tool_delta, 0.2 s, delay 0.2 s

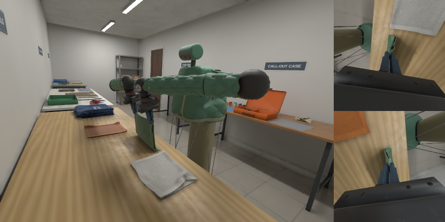R -207 273 1056, 21 97 14, 81 -25 53, 5. L -75 273 853, 21 97 14, -81 26 -53, 5. Base. Camera 1264, 1 24 97, 100 -6 0

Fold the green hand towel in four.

R500450512491500500499 L500551512509500500499
